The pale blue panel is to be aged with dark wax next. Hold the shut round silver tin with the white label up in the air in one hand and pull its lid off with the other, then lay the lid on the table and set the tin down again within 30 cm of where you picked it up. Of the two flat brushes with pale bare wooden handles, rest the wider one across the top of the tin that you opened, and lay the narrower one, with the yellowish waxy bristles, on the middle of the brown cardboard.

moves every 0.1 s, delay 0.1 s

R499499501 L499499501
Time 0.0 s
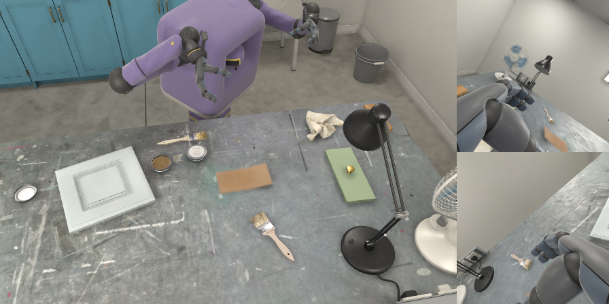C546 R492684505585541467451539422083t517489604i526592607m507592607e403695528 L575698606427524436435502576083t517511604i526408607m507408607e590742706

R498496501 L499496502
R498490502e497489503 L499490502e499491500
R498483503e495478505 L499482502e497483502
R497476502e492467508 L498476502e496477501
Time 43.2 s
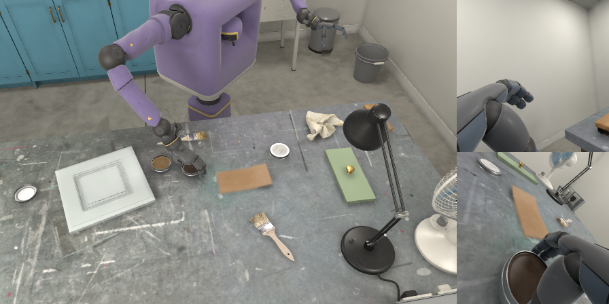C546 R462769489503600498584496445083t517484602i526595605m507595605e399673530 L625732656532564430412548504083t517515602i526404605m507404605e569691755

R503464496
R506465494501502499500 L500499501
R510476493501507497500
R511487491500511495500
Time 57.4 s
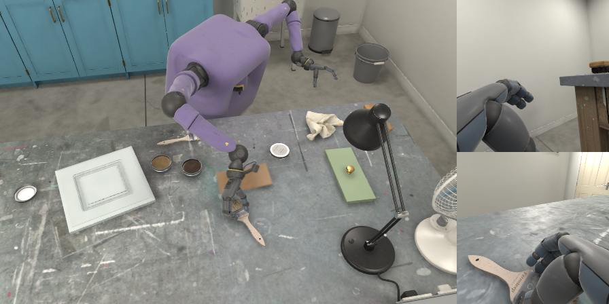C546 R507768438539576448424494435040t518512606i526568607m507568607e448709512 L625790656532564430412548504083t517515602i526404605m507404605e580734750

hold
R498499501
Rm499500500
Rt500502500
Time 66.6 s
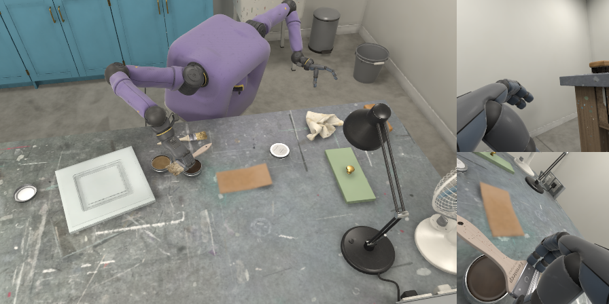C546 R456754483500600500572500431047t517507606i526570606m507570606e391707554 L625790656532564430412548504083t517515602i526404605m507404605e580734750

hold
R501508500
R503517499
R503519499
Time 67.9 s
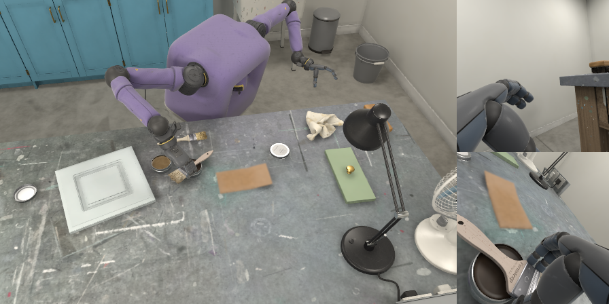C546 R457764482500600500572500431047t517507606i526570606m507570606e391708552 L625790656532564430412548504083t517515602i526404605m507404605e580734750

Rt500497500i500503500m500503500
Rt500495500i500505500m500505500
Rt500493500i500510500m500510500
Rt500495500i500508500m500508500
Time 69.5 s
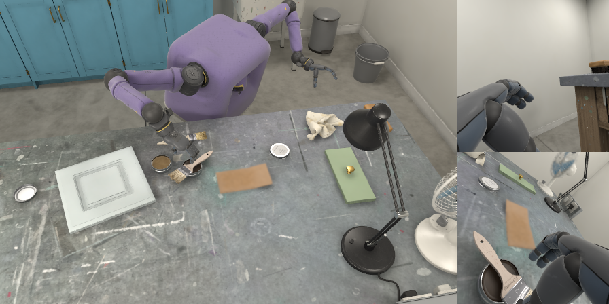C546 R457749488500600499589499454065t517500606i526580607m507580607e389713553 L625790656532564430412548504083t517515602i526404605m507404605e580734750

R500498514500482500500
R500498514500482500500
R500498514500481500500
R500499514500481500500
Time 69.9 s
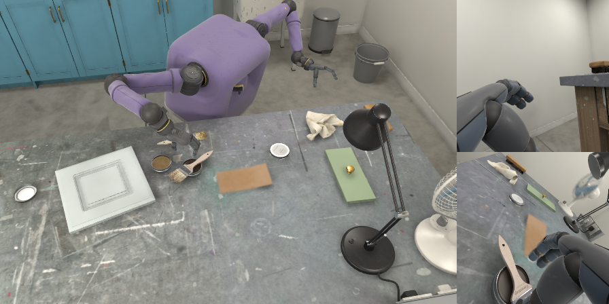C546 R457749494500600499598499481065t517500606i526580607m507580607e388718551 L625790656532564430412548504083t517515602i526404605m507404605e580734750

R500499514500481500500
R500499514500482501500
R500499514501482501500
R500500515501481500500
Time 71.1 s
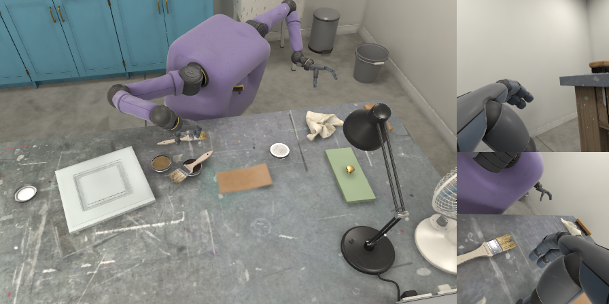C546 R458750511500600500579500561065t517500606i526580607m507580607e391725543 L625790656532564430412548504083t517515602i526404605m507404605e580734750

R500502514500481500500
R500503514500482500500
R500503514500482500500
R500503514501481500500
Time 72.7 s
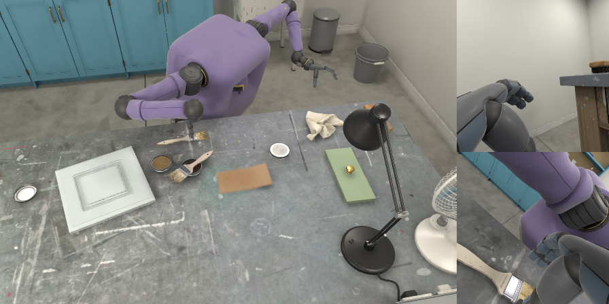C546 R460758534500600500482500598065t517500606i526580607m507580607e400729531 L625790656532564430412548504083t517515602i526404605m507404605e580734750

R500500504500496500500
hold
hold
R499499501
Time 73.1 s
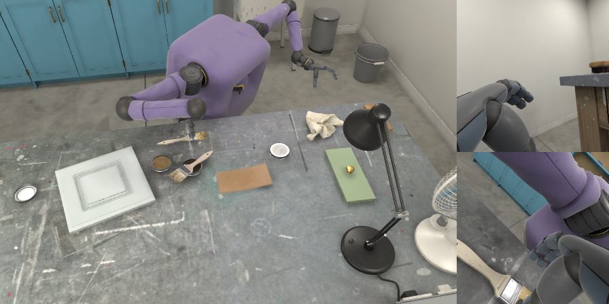C546 R460758535500600500475500597065t517500606i526580607m507580607e401729530 L625790656532564430412548504083t517515602i526404605m507404605e580734750

R499501501
R500511500
R500520500500500499500
R500523500
R501521500
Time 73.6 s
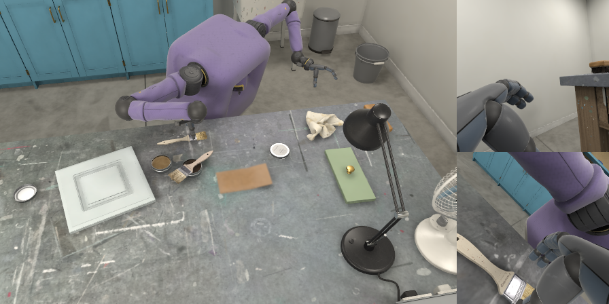C546 R460763535500600500475500597065t517500606i526580607m507580607e400729531 L625790656532564430412548504083t517515602i526404605m507404605e580734750

R501517500
R500512500
R499506500
hold
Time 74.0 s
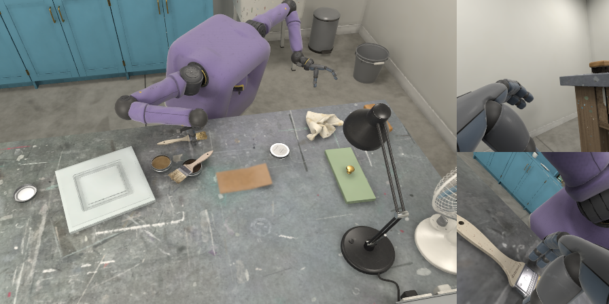C546 R461771535500600500475500597065t517500606i526580607m507580607e400729531 L625790656532564430412548504083t517515602i526404605m507404605e580734750

Rt500507501i500495500m500497500
Rt500517500i500488499m500493500
Rt501527499i500481498m500490500
Rt501526498i500482498m500491500
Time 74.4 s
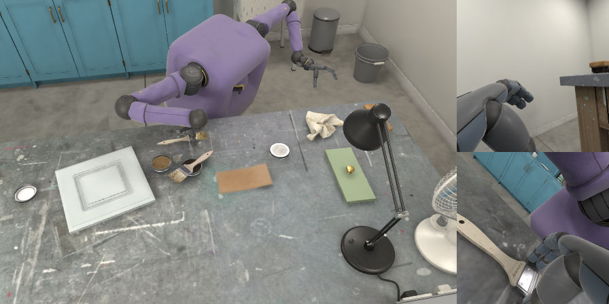C546 R461771535500600500475500597055t517504606i526575606m507575606e400728531 L625790656532564430412548504083t517515602i526404605m507404605e580734750

Rt502524496i500484497m500492499
Rt502523493i500482495m500490498
R499499502i500481495m500489498
R499489501t502522494m500489498
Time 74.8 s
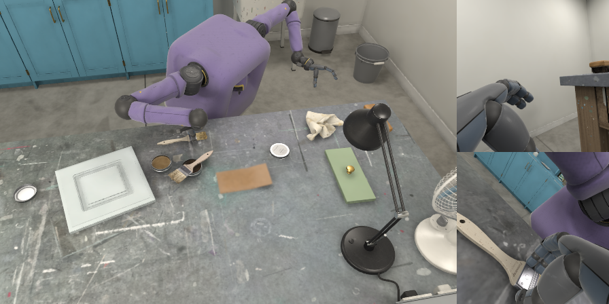C546 R461771535501600499475501597034t517517605i526566606m507566606e400728531 L626790656532564430412548504083t517515602i526404605m507404605e580734750

R499475500
R500461499t502523494m500491498
R502454498500501500500
R504463494500508500500e510505490
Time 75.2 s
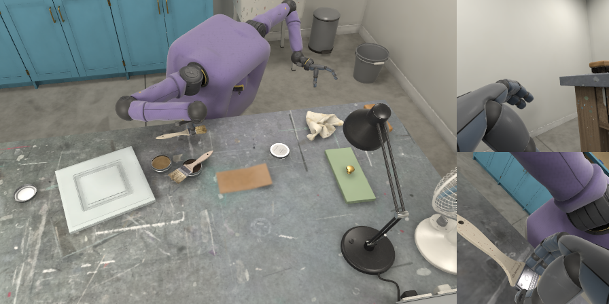C546 R461759534501600500475500597033t517516606i526564606m507565606e401729530 L625790656532564430412548504083t517515602i526404605m507404605e580734750

R507476490501517500500e505505494
R508486488501522500500
R509491487500524500500
R509493485500525501500
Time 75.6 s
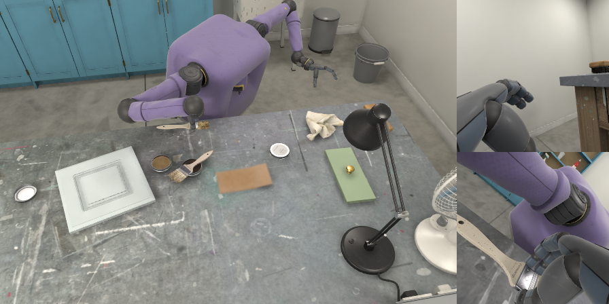C546 R464750530501600500500500600033t517516606i526565606m507565606e403730528 L625790656532564430412548504083t517515602i526404605m507404605e580734750

R510494485500525500500
R511494485500524500500
R510493485499524500500
R510493484499524500500
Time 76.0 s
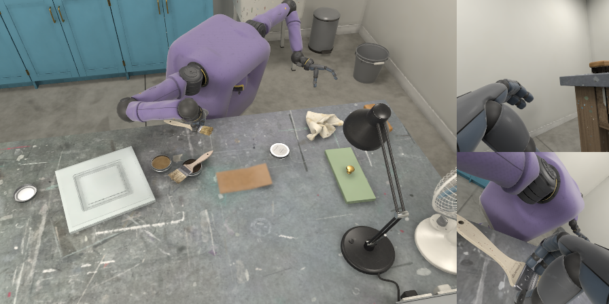C546 R469747523500600500537499593033t517516606i526565606m507565606e402729529 L625790656532564430412548504083t517515602i526404605m507404605e580734750

R510494485500525500500
R510495485500525500500
R510496485500524500500
R511497485500524499500
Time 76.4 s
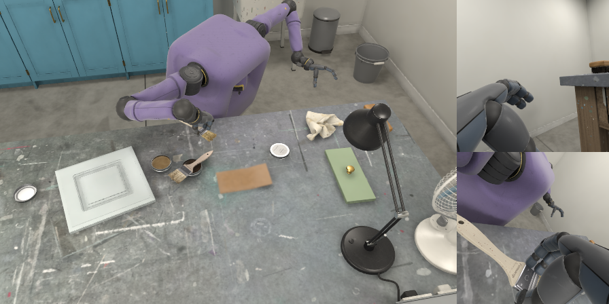C546 R473745516500600500568500573033t517516606i526565606m507565606e402728530 L625790656532564430412548504083t517515602i526404605m507404605e580734750

R511498485500524500500
R510499485499524500500
R510500485499525500500
R510500485500525500500e499501501
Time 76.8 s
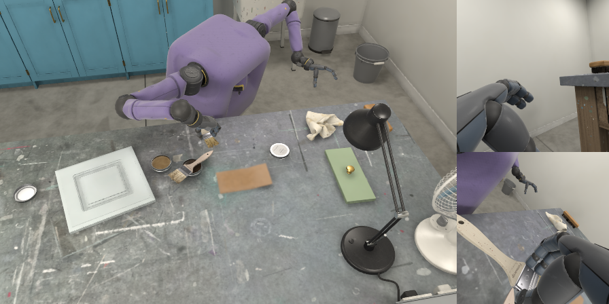C546 R478745510500600500588500548033t517516606i526565606m507565606e401727531 L625790656532564430412548504083t517515602i526404605m507404605e580734750

R510501485500524499500
R511503485500524499500
R510503485500524500500
R510503485500525500500
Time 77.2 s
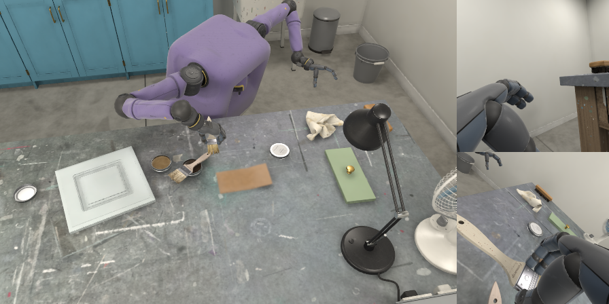C546 R483747502500600500600499508033t517516606i526565606m507565606e400727532 L625790656532564430412548504083t517515602i526404605m507404605e580734750

R510504485500525500500
R510505485499524500500
R511505485500524500500
R511506485500525500500
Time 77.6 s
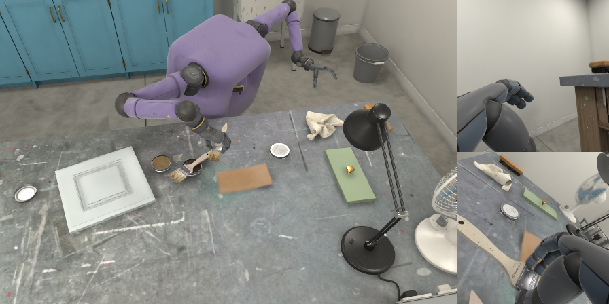C546 R487749496500600500597500476033t517516606i526565606m507565606e401725531 L625790656532564430412548504083t517515602i526404605m507404605e580734750

R510507486500525500500
R510506486500524499500
R510507485500524499500
R510508484500525500500
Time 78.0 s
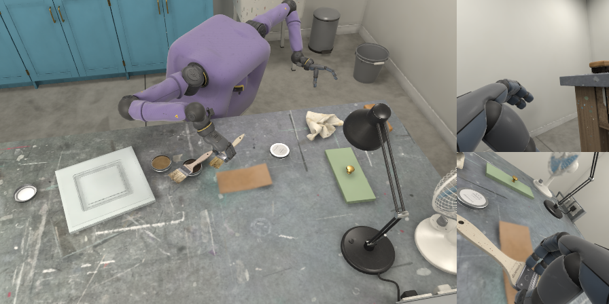C546 R493752488500600500579500439033t517516606i526565606m507565606e405726527 L625790656532564430412548504083t517515602i526404605m507404605e580734750

R510508485500525500500
R510508485500524500500
R510507486500523500500
R509507487500521500500
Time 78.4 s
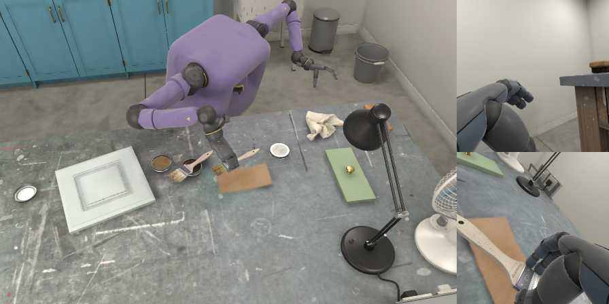C546 R497756481500600500552500415033t517516606i526565606m507565606e412731521 L625790656532564430412548504083t517515602i526404605m507404605e580734750

R507506489499519500500
R505505492499515500500e519511490
R504503494500511500500
R502500497500506500500
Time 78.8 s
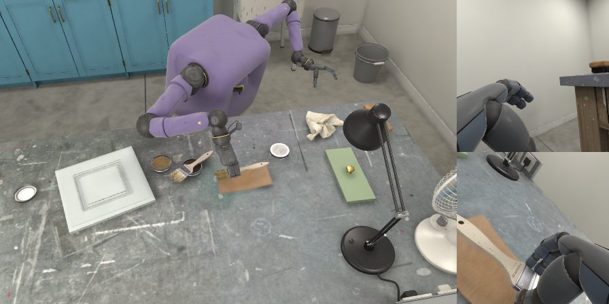C546 R501759476500600500528500404033t517516606i526565606m507565606e421738515 L625790656532564430412548504083t517515602i526404605m507404605e580734750

R500500500
hold
hold
R499508500
R499517500
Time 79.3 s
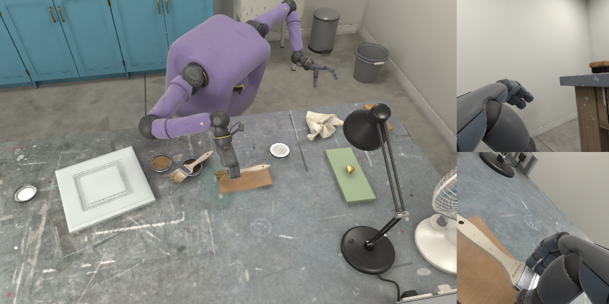C546 R501760476500600500525500403033t517516606i526565606m507565606e423739514 L625790656532564430412548504083t517515602i526404605m507404605e580734750

R499520500
R499517501
R499513501
R499509500
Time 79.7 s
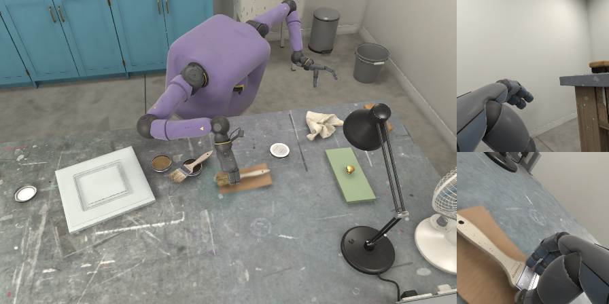C546 R501767475500600500525500403033t517516606i526565606m507565606e421739515 L625790656532564430412548504083t517515602i526404605m507404605e580734750

R499504500
R499501501
hold
hold
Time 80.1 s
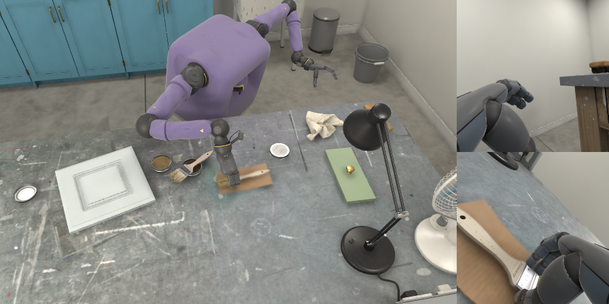C546 R501770475500600500525500403035t517515605i526565606m507565606e421739516 L625790656532564430412548504083t517515602i526404605m507404605e580734750

Rt500518496i500487496m500493498
Rt500506499i500496499m500498499
Rt500499500i500501500m500501500
Rt500497500i500503500m500503500
Rt500495500i500505500m500505500
Rt500485500i500515500m500515500
Rt500483499i500513500m500512500
Rt500484499i500508500m500508500
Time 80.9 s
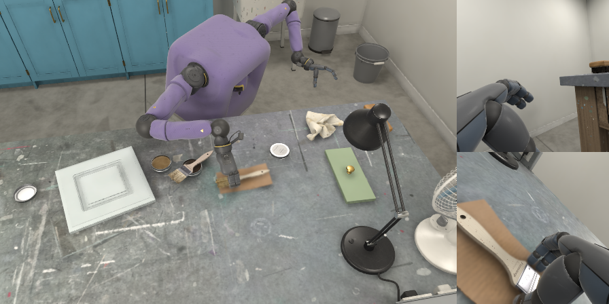C546 R501770475500600500525500403045t517511606i526571606m507571606e421739515 L625790656532564430412548504083t517515602i526404605m507404605e580734750

Rt500492499
Rt500501500
Rt500505501
hold
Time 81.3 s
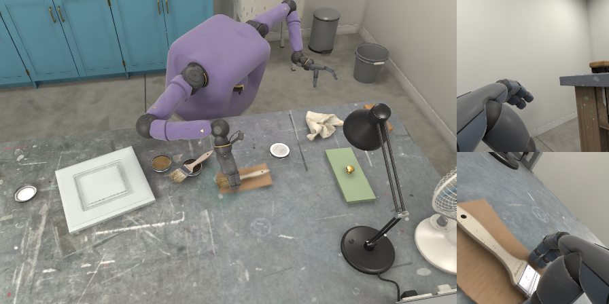C546 R501770476500600500525500403066t517498605i526579606m507579606e421739515 L625790656532564430412548504083t517515602i526404605m507404605e580734750

Rm500501501
hold
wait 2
R499497500
R499488500
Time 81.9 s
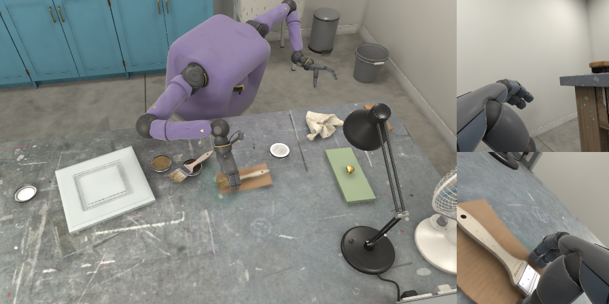C546 R501770475500600500525500403063t517501606i526579607m507579607e421739516 L625790656532564430412548504083t517515602i526404605m507404605e580734750

R499477501m500499500
R499466502
R499460502498500499500
R498466503493500497500
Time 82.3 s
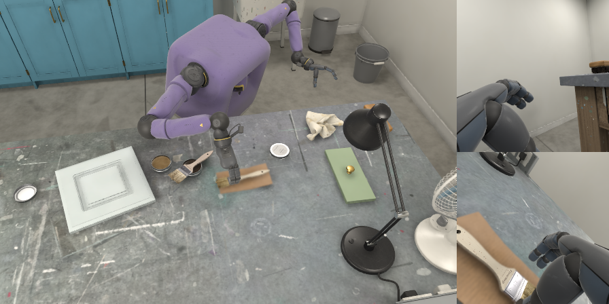C546 R501760476500600500525500403062t517501606i526579606m507579606e423739515 L625790656532564430412548504083t517515602i526404605m507404605e580734750

R497476504487500495500
R497480506484500493500
R497480506484500493500
R497479506485500493500
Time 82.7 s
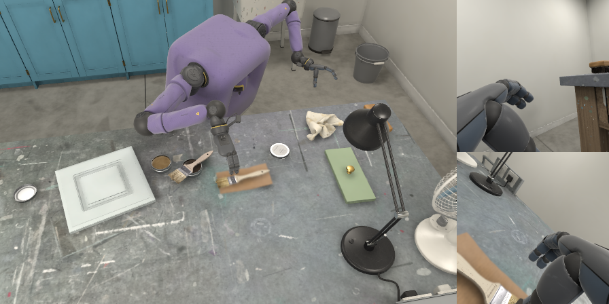C546 R500749477508598481524479405062t517501606i526579606m507579606e419736516 L625790656532564430412548504083t517515602i526404605m507404605e580734750

R497478506485500493500
R497478506484499493500
R497478506484499493500
R497479506485500493500
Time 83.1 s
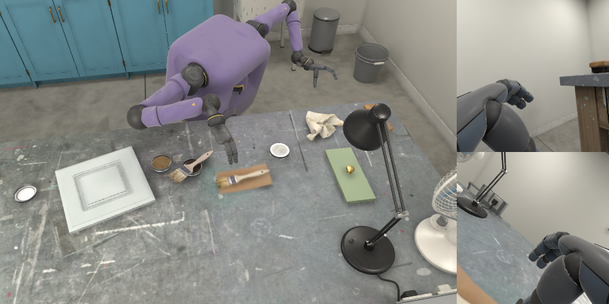C546 R500740478518589458521455413062t517501606i526579606m507579606e413732520 L625790656532564430412548504083t517515602i526404605m507404605e580734750

R497480506486500493500
R498483505488500494500
R498485504490500495500
R498487503491500496500
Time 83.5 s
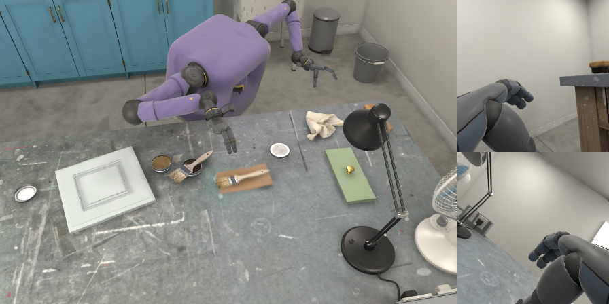C546 R499732480526577442516437424062t517501606i526579606m507579606e409728524 L625790656532564430412548504083t517515602i526404605m507404605e580734750

R498490503493500497500
R498494502496500498500
hold
R499499501
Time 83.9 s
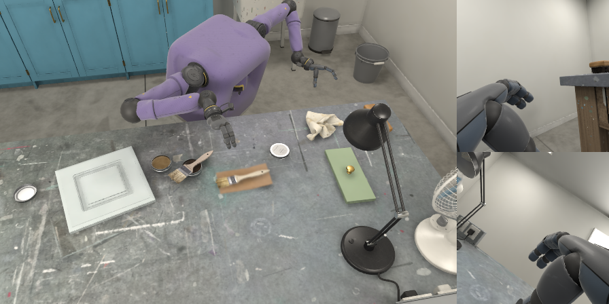C546 R499728481529571435514430430062t517501606i526579606m507579606e407727525 L625790656532564430412548504083t517515602i526404605m507404605e580734750

hold
hold
hold
hold
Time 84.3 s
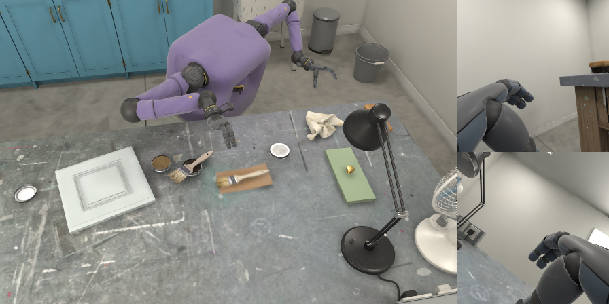C546 R499728481529571435514430430062t517501606i526579606m507579606e407727525 L625790656532564430412548504083t517515602i526404605m507404605e580734750

hold
hold
hold
hold
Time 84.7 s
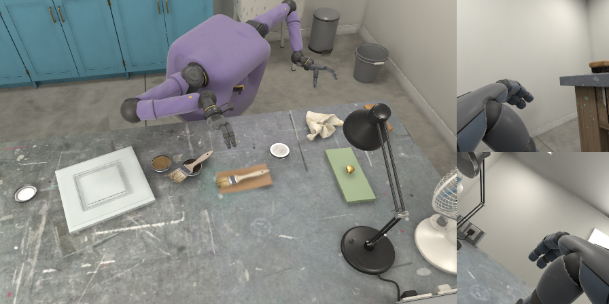C546 R499728481529571435514430430062t517501606i526579606m507579606e407727525 L625790656532564430412548504083t517515602i526404605m507404605e580734750

done
